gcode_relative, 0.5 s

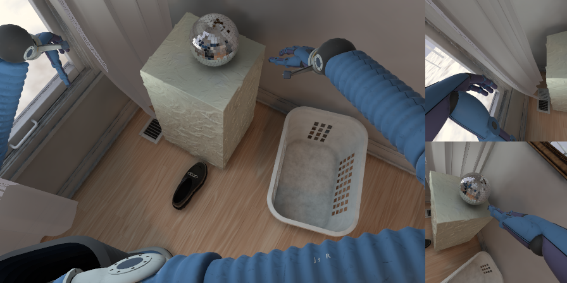R 492 -737 886, -6 11 -99, 98 -16 -8, 35, tips 78 101 98, 34 146 125, 6 157 132, -23 150 124. L 733 -104 890, -5 -13 -99, -100 -3 6, 116, tips 15 27 139, 23 -111 142, 6 -111 142, -11 -112 137. Camera 19 -392 1713, 40 -8 -91, -26 -97 -2

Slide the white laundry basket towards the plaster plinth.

T1 G91 G1 X-24.0 Y-2.0 Z-27.4 A9.3 B8.1 C-14.5 S32.6
T1 M100 (thumb) 0.8 -0.4 -0.7
T1 M100 (index) -0.2 -1.3 2.0
T1 M100 (middle) -0.1 -2.0 1.7
T1 M100 (ring) 0.0 -3.6 3.3
T2 G91 G1 X6.6 Y-39.1 Z-9.2 A-12.5 B4.7 C2.0 S116.2
